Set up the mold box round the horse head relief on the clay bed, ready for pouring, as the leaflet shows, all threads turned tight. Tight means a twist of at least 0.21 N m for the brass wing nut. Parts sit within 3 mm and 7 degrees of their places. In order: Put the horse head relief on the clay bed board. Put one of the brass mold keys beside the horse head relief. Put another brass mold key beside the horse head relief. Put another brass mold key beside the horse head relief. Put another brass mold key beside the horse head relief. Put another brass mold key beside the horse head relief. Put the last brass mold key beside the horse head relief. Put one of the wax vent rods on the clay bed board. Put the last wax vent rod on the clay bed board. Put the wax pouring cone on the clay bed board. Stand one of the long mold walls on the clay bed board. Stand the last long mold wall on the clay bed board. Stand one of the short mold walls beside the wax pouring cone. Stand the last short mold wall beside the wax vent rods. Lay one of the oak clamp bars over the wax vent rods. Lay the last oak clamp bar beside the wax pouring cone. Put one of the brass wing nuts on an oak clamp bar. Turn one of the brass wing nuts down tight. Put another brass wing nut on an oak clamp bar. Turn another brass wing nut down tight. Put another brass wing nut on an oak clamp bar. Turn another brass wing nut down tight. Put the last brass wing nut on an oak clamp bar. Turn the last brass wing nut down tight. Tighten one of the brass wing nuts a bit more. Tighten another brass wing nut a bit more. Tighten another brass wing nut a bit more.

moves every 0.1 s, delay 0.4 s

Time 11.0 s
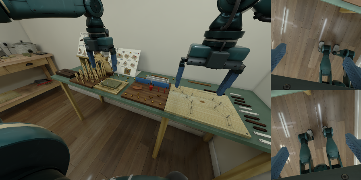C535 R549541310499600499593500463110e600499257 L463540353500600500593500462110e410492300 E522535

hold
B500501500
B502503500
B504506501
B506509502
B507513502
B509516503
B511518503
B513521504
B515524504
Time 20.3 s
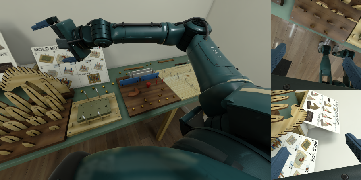C543 R420526340403520514478403491110e549519339 L377536274500600500586500552110e388488200 E469543

R553532507478523479500e511505500
R553523507481521480500e511503499
R551515506484519481500e511503499
R549509505486518483500e510504499
R547504505488516484500e512502498
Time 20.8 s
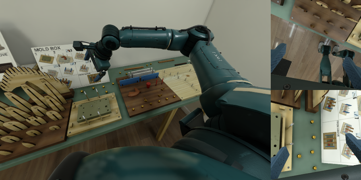C543 R445560351438575524458443570110e555524339 L377537274500600500586500552110e388489200 E469543

R544500504490514486500e510502498
R540498503492513487500e510502498
R535497502493511488500e507503499
R530496501494509490500
R525496501495507492500
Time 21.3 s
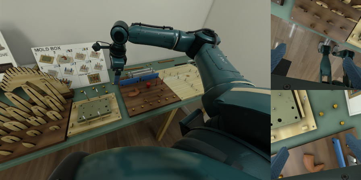C543 R469568353470594515473477593110e561526338 L377537274500600500586500552110e388489200 E469543

R521496500496506493500
R516496500497505495500
R511497500498503496500
R506499500
R502500500499500499500
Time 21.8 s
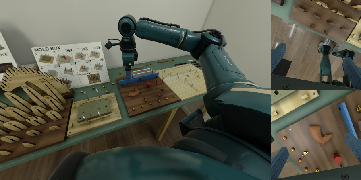C543 R489567354494600504490496599110e566527337 L377537274500600500586500552110e388489200 E469543

hold
hold
R500511500500500500460
R500523500500500500460
R500535500500500500460
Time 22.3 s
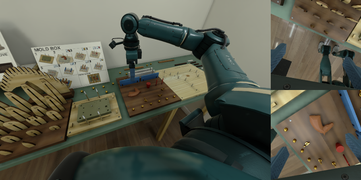C543 R495566354500600500495500600110e567526337 L377537274500600500586500552110e388489200 E469543

R500540500
R500539500
R500534500
R500529500
R500524499
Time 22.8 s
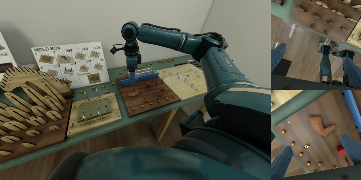C543 R494574354500600500495500600089e568530337 L377537274500600500586500552110e388489200 E469543

R500514499
hold
R500500500
hold
R500501500
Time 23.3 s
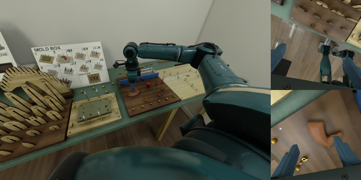C543 R494592353500600500495500600067e568537338 L377537274500600500586500552110e388489200 E469543

R499509501
R499517502500499500500
R499521503
R500519503
R500512501
hold
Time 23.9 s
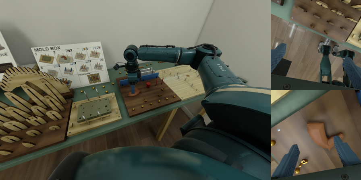C543 R494593353500600500495500600067e568538338 L377537274500600500586500552110e388489200 E469543

hold
hold
R500505500500500500496
R500511500
R500514500
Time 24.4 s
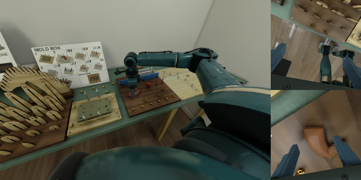C543 R494602354500600500494500600067e568541338 L377537274500600500586500552110e388489200 E469543

R500513500
R500508500
hold
hold
R501500500500500500460
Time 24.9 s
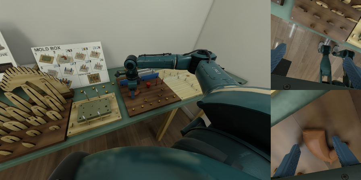C543 R494606354500600500494500600063e567543338 L377537274500600500586500552110e388489200 E469543

R501500500500500500460
R500500500500500500460
R500500500500500500460
R500500500500500500460
R500500500500500500490
R500500500500500500490
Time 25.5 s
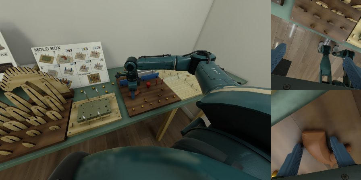C543 R494607354500600500494500600055e568544338 L377537274500600500586500552110e388489200 E469543

R500500500500500500490
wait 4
R500494500
R499486499500499500500
R495477495500493500500
R489473488500484500500
R482481478500472500500e487490504
R476493472500463500500e480493505
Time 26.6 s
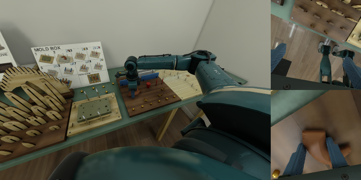C543 R494606354500600500494500600040e568543338 L377537274500600500586500552110e388489200 E469543

R473500469500459499500
R472500470500458499500
R471500473499458500500
R469500477499458500500
R467500481500458500500
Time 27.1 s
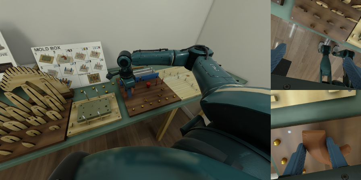C543 R486597345500600500451500587040e563539339 L377536274500600500586500552110e388489200 E469543

R464500483500458500500e462498500
R462500487500459500500e461497498
R461500490500459500500e461498496
R461500492500459500500
R463500493500461500500
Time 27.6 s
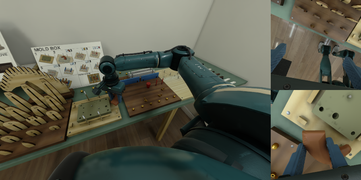C543 R471597333500600500407500536040e547540341 L377536274500600500586500552110e388489200 E469543

R471503495500469500500
R481507496500480500500
R491506498500490501500
hold
hold
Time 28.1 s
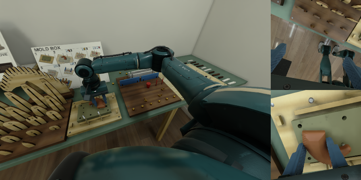C543 R450598327500600500409500458040e526540339 L377537274500600500586500552110e389489200 E469543

hold
R501502499500499500500
R502504498500498501500
R502505498
R501504499500499500500
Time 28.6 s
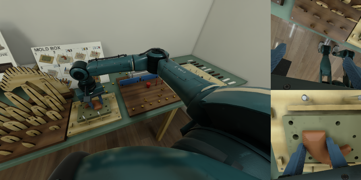C543 R446599326499600500416500446040e521541337 L377537274500600500586500552110e388489200 E469543

R500504500
R500504500
R500505500
R500505500
R500504500
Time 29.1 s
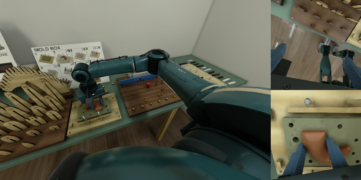C543 R447601325499600500417499444040e522542337 L377537274500600500586500552110e388489200 E469543

hold
hold
R500502500500500499512
hold
hold
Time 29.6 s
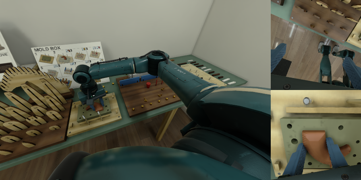C543 R447603325498600500417499444040e522543337 L377537274500600500586500552110e388489200 E469543

R500501500500500500500
R500496500
R500489500
R502479500500504500500
R506470499500511500500e506482503
R512472500500522500490e510483503
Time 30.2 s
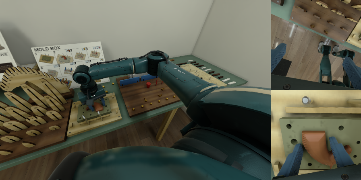C543 R447604325499600500417499444052e522543337 L377537274500600500586500552110e388489200 E469543

R517484500500533500500e515489504
R521497500500540500500
R523500500501543500500
R523500499500543500500
R522500499500543500500
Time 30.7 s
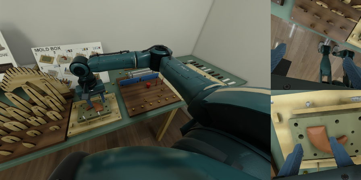C543 R449593325499600500409499458051e525538338 L377537274500600500586500552110e388489200 E469543

R522500500500543500500e521498503
R522500500500543500500e521496502 Le500500500
R522500499500543501500e520496501
R523501499500543500500
R523499500500543500500
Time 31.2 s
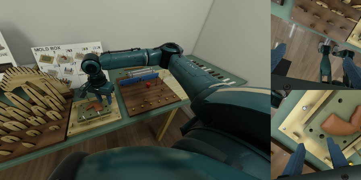C543 R461592325499600501405499532042e535537340 L377537274500600500586500552110e388489200 E469543

R523500500500543500500
R522500499500543500500
R522500499500543500500
R522500500500542501500e524499498
R522500500500543501500e524497497 Le499498500
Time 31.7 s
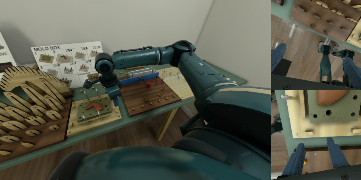C543 R473591325500600501455499589042e547536341 L377536274500600500586500552110e389488200 E469543

R522500499500543501500e524498496
R522501499499543500500e522500495
R521502500499540500500
R520508500500537500500
R514515499500528500500
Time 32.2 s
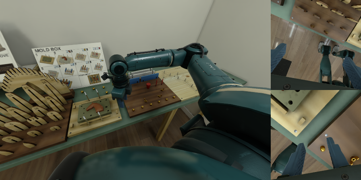C543 R484593325500600501531499595042e558537340 L377538274500600500585500552110e388489200 E469543

R507523499500515500500
R503521500500506500500
R502511500
R500502500
hold
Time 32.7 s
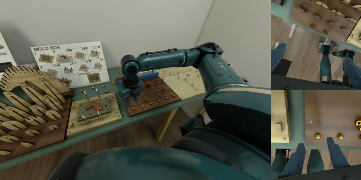C543 R494594325500600500584500555042e569537337 L377536274500600500586500552110e389488200 E469543

hold
hold
R501508500500500500494
R502515501
R502517501
R501514500
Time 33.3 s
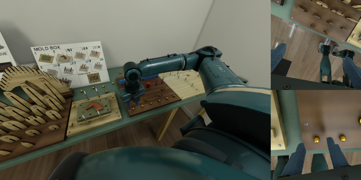C543 R495600324500600500586500550042e570539337 L377536274500600500586500552110e389488200 E469543

R500508499
hold
hold
R500500500500500500464
hold
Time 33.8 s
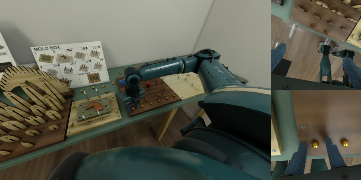C543 R496606325500600500587500550036e570542337 L377536274500600500586500552110e389488200 E469543

hold
hold
hold
hold
hold
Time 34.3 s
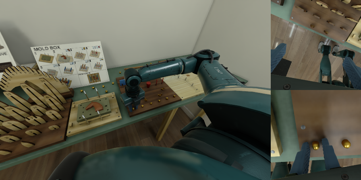C543 R496607325500600500587500550020e570542337 L377536274500600500586500552110e389488200 E469543

hold
R500494500
R498486500
R492472501
R482464502e483483505
R463471503e463484509
R445486503e445491511
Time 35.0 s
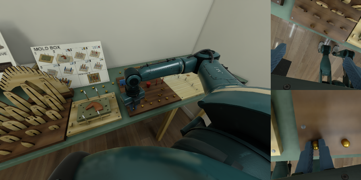C543 R496605324500600500587500550012e570542337 L377536274500600500586500552110e389488200 E469543

R435497504e436498507 Le500501500
R434499504500500501500e436499501
R434500504
R434499504
R434500504
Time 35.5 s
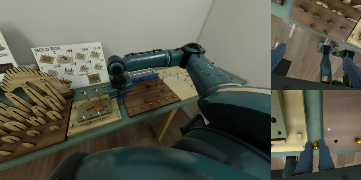C543 R478595325501600499586500550012e555538340 L377538274500600500585500552110e388490200 E469543

R435501504
R435501504
R439502504e444502468
R456510503e459503473
R475517503
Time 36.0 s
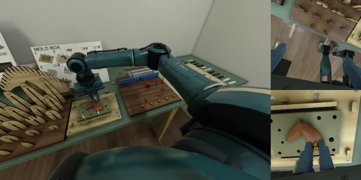C543 R447593327500600499586500550012e522536337 L377536274500600500586500552110e389488200 E469543

R490515503
R497506502500500501500
hold
hold
R501503500
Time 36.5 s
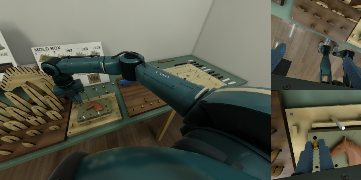C543 R421598328500600499586501550012e497539324 L377537274500600500585500552110e388489200 E469543

R501506500
R500506500
R500504500
R500504499
R500504500
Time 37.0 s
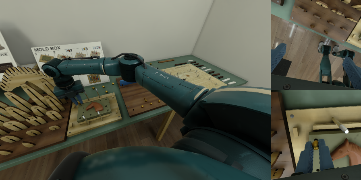C543 R420599328499600499586501550012e496541323 L377537274500600500586500552110e388489200 E469543

R500505500
R500506500
R500505500
R500504500
hold
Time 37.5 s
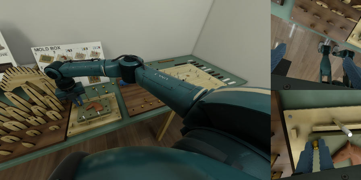C543 R421601328499600499587501550012e496542323 L377537274500600500586500552110e388489200 E469543

hold
hold
hold
R500501500499500500512
hold
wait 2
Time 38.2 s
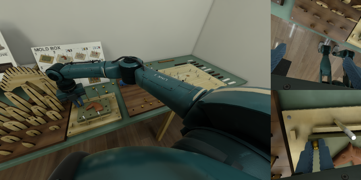C543 R421604328499600499587501550012e496543323 L377537274500600500586500552110e388489200 E469543

R500496500
R500489500
R507482500500500500518
R520478500
R537482501e537487526
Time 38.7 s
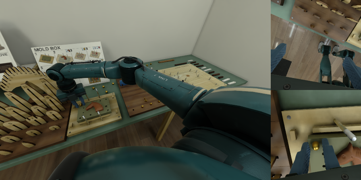C543 R421604328499600498587502550024e496543323 L377537274500600500586500552110e388489200 E469543

R552491501
R562498501
R564501500500500499500
R564501500e561498517 Le501500500
R565501499500500499500e562498512
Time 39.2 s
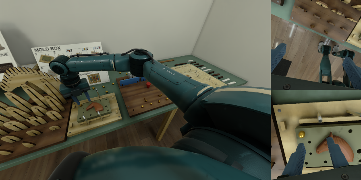C543 R431596329499600498586502550042e505539330 L377537274500600500586500552110e388489200 E469543

R565501500e563498506
R565501500e563499501
R564501500e563501496
R564499500e565500489
R563501500e563500484
